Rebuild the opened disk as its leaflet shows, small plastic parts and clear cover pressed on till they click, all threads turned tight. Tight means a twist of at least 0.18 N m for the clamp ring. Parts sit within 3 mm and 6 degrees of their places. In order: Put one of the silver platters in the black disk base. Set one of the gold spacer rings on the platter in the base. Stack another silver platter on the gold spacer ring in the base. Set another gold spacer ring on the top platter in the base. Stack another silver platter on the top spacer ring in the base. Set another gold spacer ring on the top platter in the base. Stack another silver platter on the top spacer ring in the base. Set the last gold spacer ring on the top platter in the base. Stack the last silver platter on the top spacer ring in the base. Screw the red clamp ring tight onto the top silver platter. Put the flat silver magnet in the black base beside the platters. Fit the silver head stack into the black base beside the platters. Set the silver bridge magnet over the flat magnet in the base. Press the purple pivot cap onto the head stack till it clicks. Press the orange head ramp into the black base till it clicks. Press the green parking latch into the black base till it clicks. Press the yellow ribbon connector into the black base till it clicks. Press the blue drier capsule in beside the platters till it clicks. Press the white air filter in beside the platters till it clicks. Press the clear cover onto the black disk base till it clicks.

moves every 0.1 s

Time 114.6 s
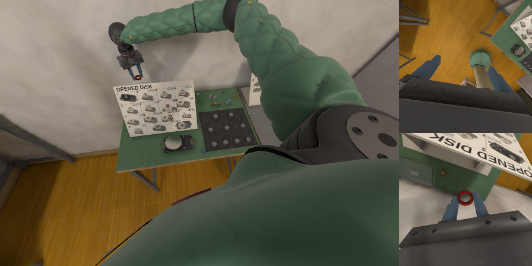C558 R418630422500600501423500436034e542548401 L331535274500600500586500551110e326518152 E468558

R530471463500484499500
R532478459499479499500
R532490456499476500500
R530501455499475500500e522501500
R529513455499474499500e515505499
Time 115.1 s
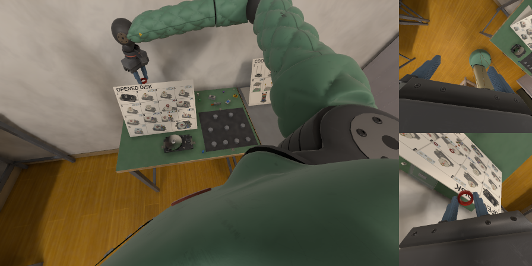C558 R433621401499600501451500413034e559544401 L331535274500600500586500551110e326518153 E468558

R527521455499475499500e511509500
R526528455500474500500e511516500
R524528458500475500500e507515501
R525534457500476500500e505517500
R524531459500479500500
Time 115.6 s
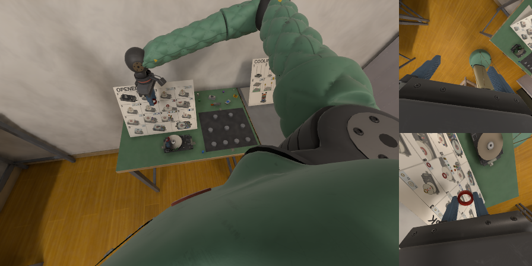C558 R445635378500600501494501400034e566548401 L331535274500600500586500551110e325518153 E468558

R525530460499483500500
R527533460499489500500
R527534462500494500500
R526534466
R525537469
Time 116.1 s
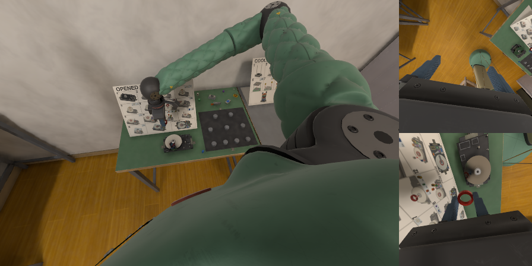C558 R457652359500600501513501401034e570558400 L331534274500600500586500551110e325517153 E468558

R521539474e500523498
R516538481
R511535486
R507529492
R505523496
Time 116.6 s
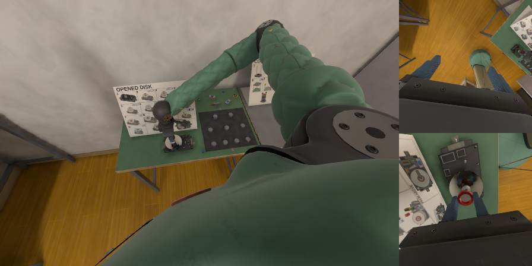C558 R464672349500600501513500401034e570570399 L331535274500600500586500551110e325518153 E468558

R503516498
R502509499
R501504499
hold
R501499500
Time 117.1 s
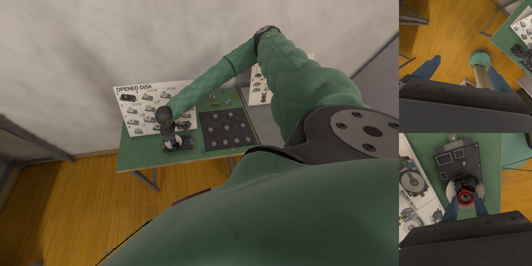C558 R465678349500600501513501401034e570573398 L331535274500600500586500551110e325518153 E468558

hold
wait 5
R502501500
R502503500
R502504500
R501504500
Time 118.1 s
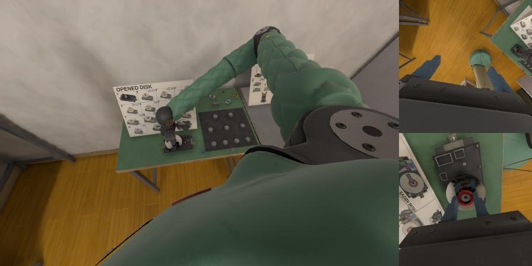C558 R465679349500600500513500401034e570574398 L331535274500600500586500551110e325517153 E468558

R501504500
R501503499
hold
hold
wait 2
R501500500500523500500
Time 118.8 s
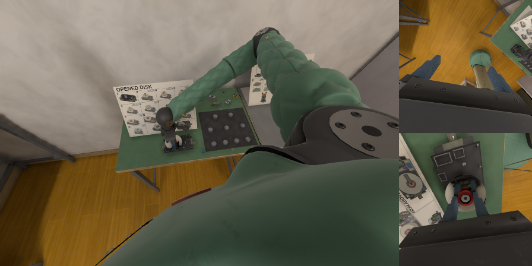C558 R465680349500600500510500400034e570575398 L331535274500600500586500551110e325517153 E468558

R501500500500546500500
R502500500500557501500e509522493
R502500500500557501500
R501500500500558500500
R501500500500559500500
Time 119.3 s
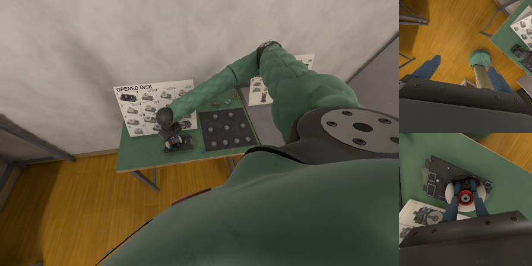C558 R465680349500600500421500438034e576585394 L331535274500600500586500551110e325518153 E468558

R501500500500558500500
R501500500500558500500e507521492
R502500500500558500500
R502500500500559500500
R502500500500558500500
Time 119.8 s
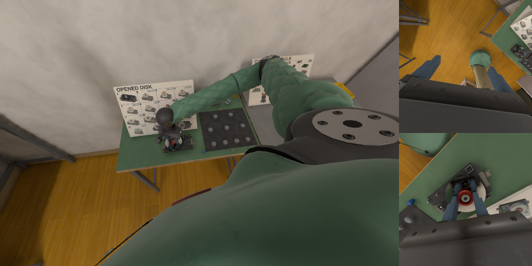C558 R465681349500600500407500537034e581596390 L331535274500600500586500551110e325518153 E468558

R502500500500559500500e504522490
R502500500500558500500
R502500500500557500500
R502500500500557500500
R502500500500557500500
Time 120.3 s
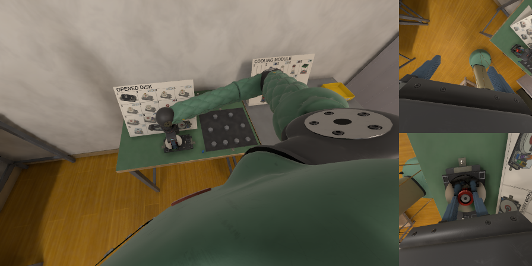C558 R465680349500600500485500599034e585607384 L331535274500600500586500551110e325517153 E468558

R502500500500558500500e503521488
R502500500500557500500
R502500500500558500500
R502500500500558500500
R502500500500558500500
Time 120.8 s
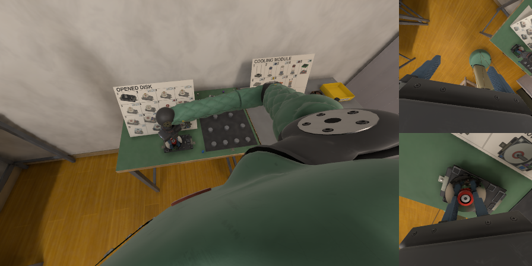C558 R465681349500600500577500564034e588619376 L331535274500600500586500551110e325517153 E468558

R502500500500558500500e501523485
R502500499500558500500
R502500499500557500500
R502500499500557500500
R502500499500558500500
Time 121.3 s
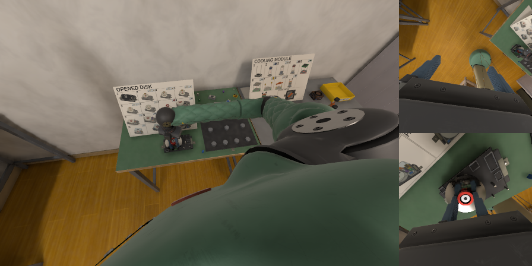C558 R465680349500600500594500465034e590631367 L331535274500600500586500551110e325517154 E468558

R502500499500557500500e497526478
R502500499500554500500
R502500500500534500500
R502500500500514500500
hold
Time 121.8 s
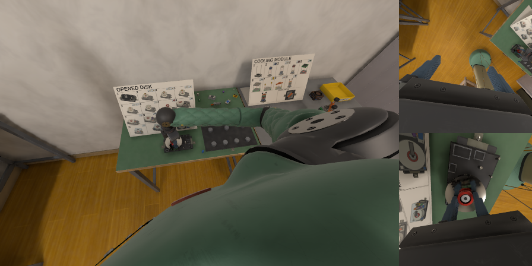C558 R465681350500600500556500417034e590641358 L331535274500600500586500551110e325517154 E468558

hold
R502500500500499500510
hold
hold
hold
R501498499500496500500
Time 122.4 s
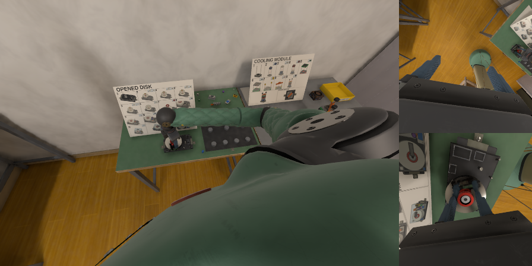C558 R465681350500600500556500417044e590641358 L331535274500600500586500551110e325517154 E468558

R500498499500477500500
R500499499500457500500
R501499500500445500500
R502499500500443500500
R502498500500444500500e495473523
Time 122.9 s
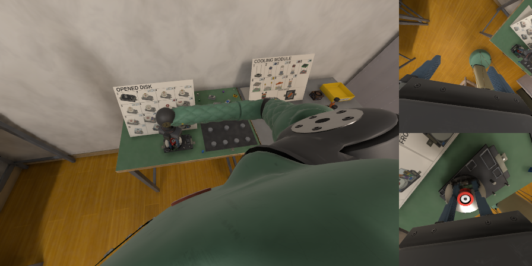C558 R465681349500600500597500475044e590631367 L330535274500600500586500551110e325517154 E468558

R502498500500443500500
R501498500499443500500
R501499499499443500500
R501499499500444500500
R501499499500444500500e492478517
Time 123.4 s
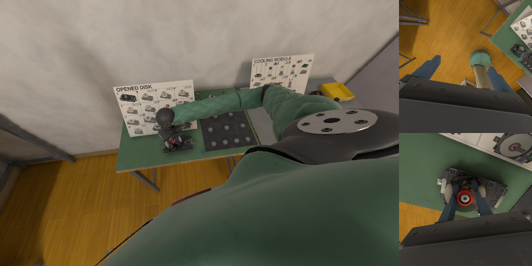C558 R465681349500600500571499570044e588619376 L330535274500600500586500551110e325517154 E468558

R501499500500443500500
R502498500499443500500
R502498499499443500500
R501499500500444500500e490478514
R501499500500444500500
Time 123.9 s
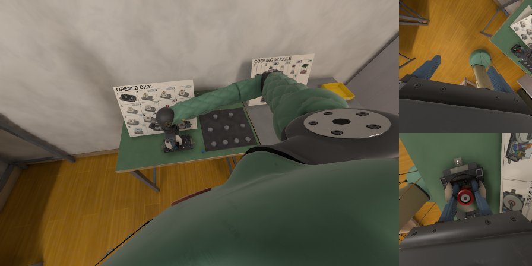C558 R465681349500600500477500597044e585607384 L331535274500600500586500551110e325517153 E468558

R501498500500444500500
R501499499499444500500
R501499499500443500500
R501499499500443500500e488478512
R501498500500443500500
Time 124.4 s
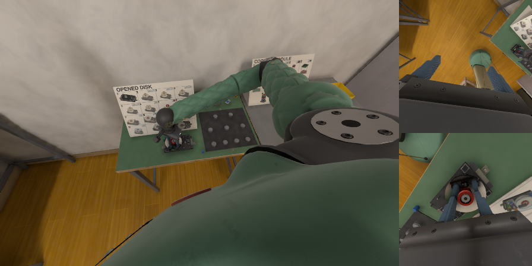C558 R465681349500600501405500531044e581597389 L331535274500600500586500551110e325518153 E468558

R501498500500443500500
R502499500500444500500
R502499500500444500500
R502499500500443499500e485478510
R501499499500443499500
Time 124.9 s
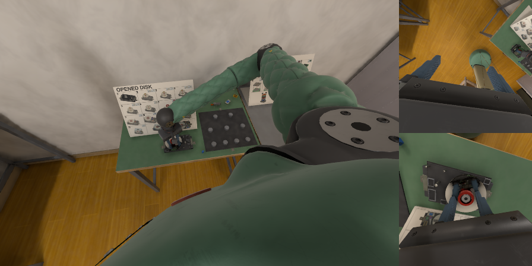C558 R465681349500600501425500434044e576585394 L331535274500600500586500551110e325518153 E468558

R501498499500444500500
R501499499500444500500
R502499500500447500500e484478507
R501499500500465500500
hold
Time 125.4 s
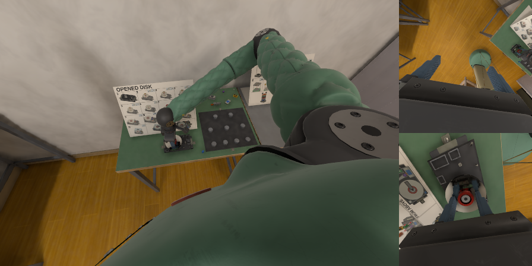C558 R465681349499600500504500400044e570575398 L331535274500600500586500551110e325517153 E468558

R502499499
hold
R502499500500500500484
R501499500
hold
